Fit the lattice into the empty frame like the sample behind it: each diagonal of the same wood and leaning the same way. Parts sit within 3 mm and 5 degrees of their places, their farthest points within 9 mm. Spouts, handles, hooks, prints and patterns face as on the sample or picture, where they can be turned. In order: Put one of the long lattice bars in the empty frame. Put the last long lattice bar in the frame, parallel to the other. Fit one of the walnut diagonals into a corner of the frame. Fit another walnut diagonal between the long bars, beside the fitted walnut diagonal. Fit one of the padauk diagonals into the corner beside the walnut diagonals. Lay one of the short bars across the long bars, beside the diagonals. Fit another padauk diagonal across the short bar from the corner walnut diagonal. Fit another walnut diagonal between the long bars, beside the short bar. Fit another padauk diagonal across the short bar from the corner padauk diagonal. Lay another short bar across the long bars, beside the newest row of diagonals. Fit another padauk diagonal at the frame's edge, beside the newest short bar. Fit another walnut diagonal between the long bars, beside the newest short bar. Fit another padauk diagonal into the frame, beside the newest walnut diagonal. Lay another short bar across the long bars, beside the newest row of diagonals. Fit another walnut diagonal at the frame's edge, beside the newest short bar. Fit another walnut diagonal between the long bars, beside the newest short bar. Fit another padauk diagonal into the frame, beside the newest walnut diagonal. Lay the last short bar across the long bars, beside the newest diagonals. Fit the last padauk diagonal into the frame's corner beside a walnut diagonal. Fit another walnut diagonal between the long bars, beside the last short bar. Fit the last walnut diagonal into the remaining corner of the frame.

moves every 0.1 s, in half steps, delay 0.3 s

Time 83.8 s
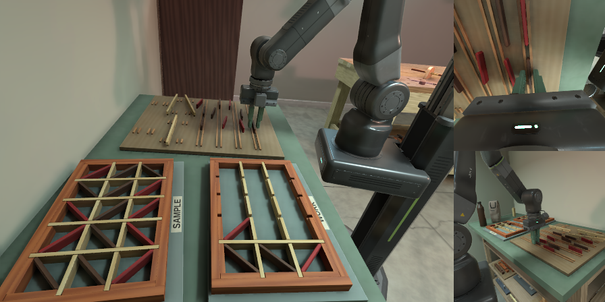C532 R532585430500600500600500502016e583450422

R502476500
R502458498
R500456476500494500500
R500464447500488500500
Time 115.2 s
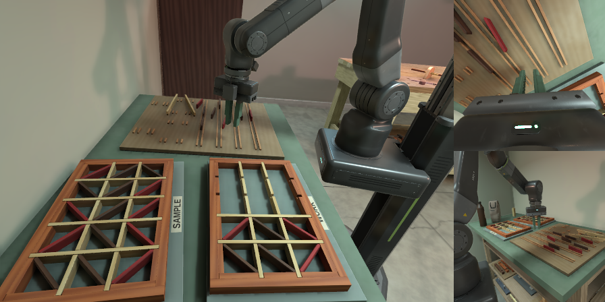C532 R512575413500600500589499455016e579453416

R494508541502480500500
R496506525502490502500
R500502510
R503500504
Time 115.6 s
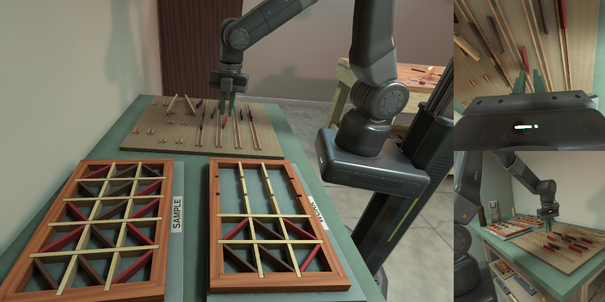C532 R508576431500600499598500479016e575454423

R502500500500500500500
hold
R502500500
R502512500
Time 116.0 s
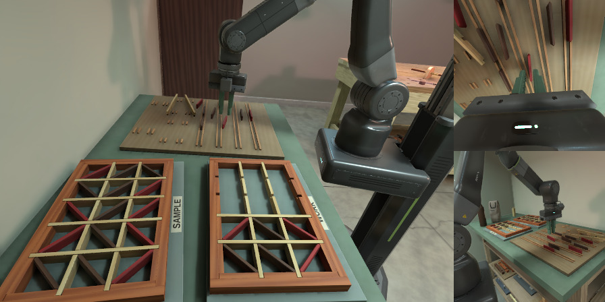C532 R507577434500600500599500484016e573454424

R504528499
R504534497
R502530500
R502516500
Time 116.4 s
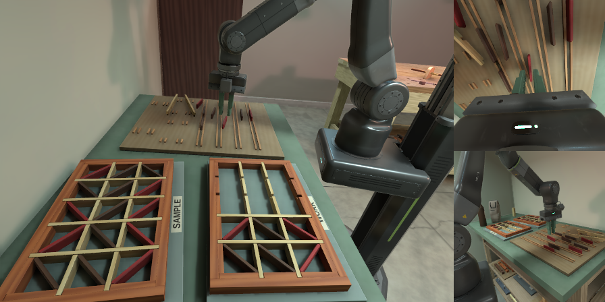C532 R507579434500600500599500484016e572455424

hold
hold
R502498502500500500484
hold
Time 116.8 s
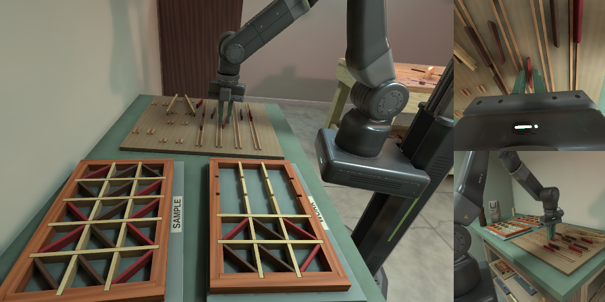C532 R508585434500600500599500484016e568457423

R502500500
hold
hold
hold
R502494500
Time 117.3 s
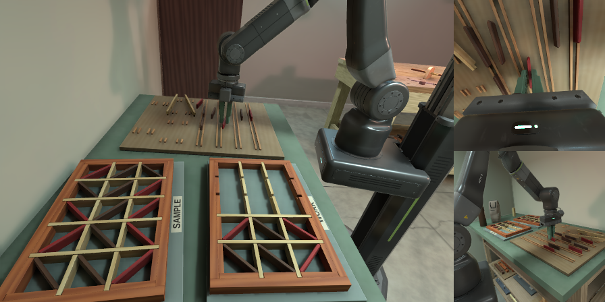C532 R508585434500600500599500484005e568457423

R502476500
R501458496
R504454475500492500500
R506462448500482500500
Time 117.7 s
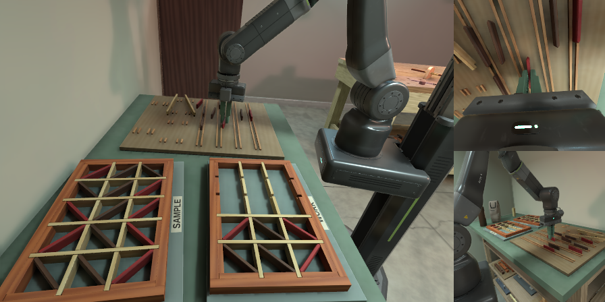C532 R508584434500600500599500484005e569457423

R506474420500476500500
R505484404500474500500
R507492398498474500500
R507496398498474500500
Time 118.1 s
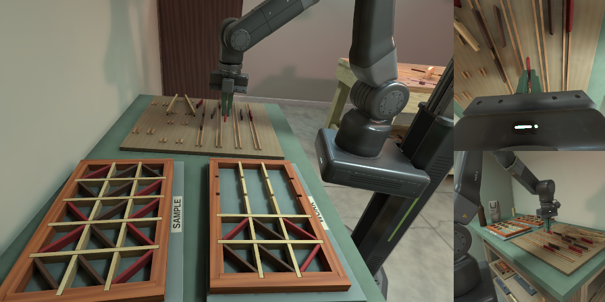C532 R508575426500600500600500493005e575454421

R507498398498474500500
R509498398498474500500
R509500398500474500500
R507500398500472500500
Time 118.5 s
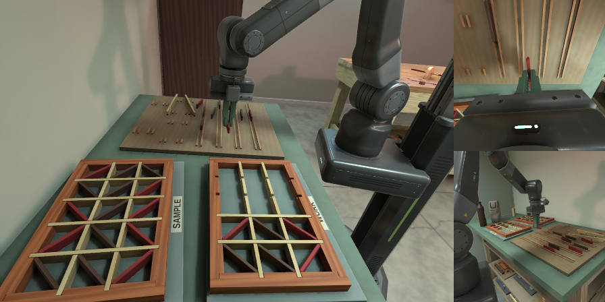C532 R509574403500600501599500513005e578453413

R507498398498472500500
R507498400498474500500
R507500400498474500500
R507500398498474500500
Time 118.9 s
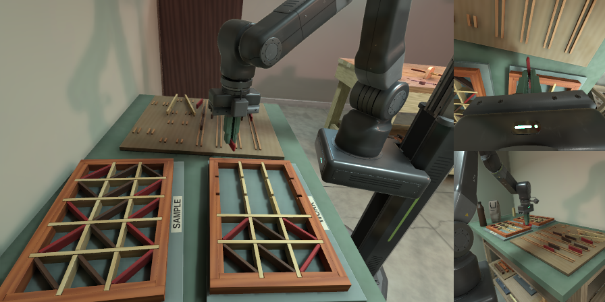C532 R511574380500600501594500534005e578455403

R507500398500474500500
R507502402500474500500
R506508418498476500500
R504510437498478500500
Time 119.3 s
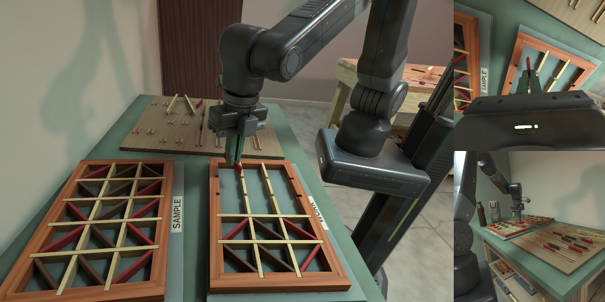C532 R512574357500600500586500552005e578459392

R504510459498486500500
R502508475498492500500
R502504490
R502500498500500500500
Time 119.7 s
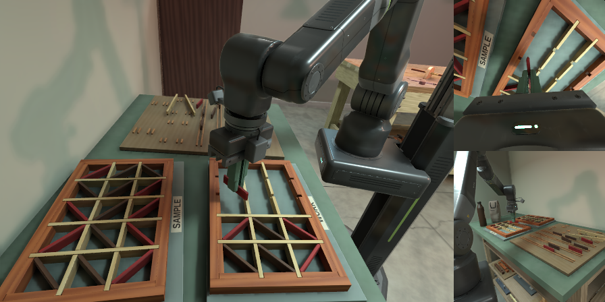C532 R513576340500600500575500566005e577464382

hold
hold
hold
hold
hold
